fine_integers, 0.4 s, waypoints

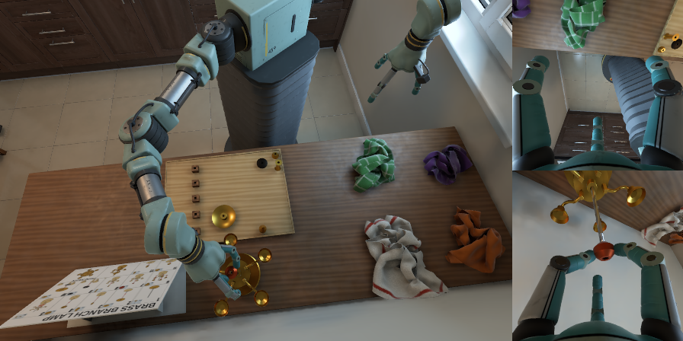R 569 -618 330, 53 9 -85, 46 80 37, 44, tips 0 -11 147, 29 17 147, -39 22 147. L 471 113 397, 0 0 -100, 0 -100 0, 142, tips 0 82 147, 71 -41 147, -71 -41 147. Base. Camera 623 -553 1010, -31 25 -92, 66 75 -2
56883,-61776,32983,7816,25001,3400,4420,0,-1110,14668,2918,1747,14694,-3922,2243,14668,47116,11272,39656,-31400,-19,30,14210,0,8202,14656,7110,-4105,14652,-7110,-4105,14652,0,0,0

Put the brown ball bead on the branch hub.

56817,-61787,30388,7812,24996,3403,2928,0,-543,14407,1789,802,14297,-3858,2198,14617,47121,11262,39656,-31410,-21,16,14210,0,8202,14656,7110,-4105,14652,-7110,-4105,14652,1,1,0
